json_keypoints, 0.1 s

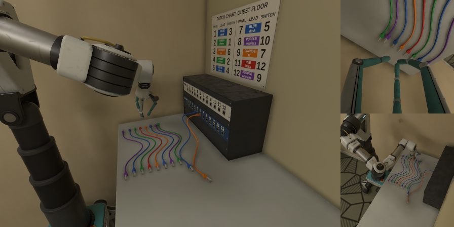R 452 172 898, -9 40 -91, -99 -13 5, 16, tips 0 -29 199, 6 3 199, -6 3 199. Base. Camera 395 -685 1262, 22 89 -40, 96 -27 -6
{"arm": {"points": [463.2, 124.3, 1007.4, 469.4, 174.4, 897.1, 434.1, 169.8, 898.7], "thumb": [0.0, -29.4, 198.9], "index": [5.5, 3.0, 199.4], "middle": [-6.3, 3.0, 199.5]}, "base": [0.0, 0.0, 0.000]}

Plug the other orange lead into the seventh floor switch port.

{"arm": {"points": [453.8, 136.0, 1003.8, 454.9, 186.0, 893.3, 420.6, 178.2, 895.0], "index": [5.1, 3.3, 199.3], "middle": [-5.8, 2.9, 199.2]}, "base": [0.0, -0.1, 0.000]}
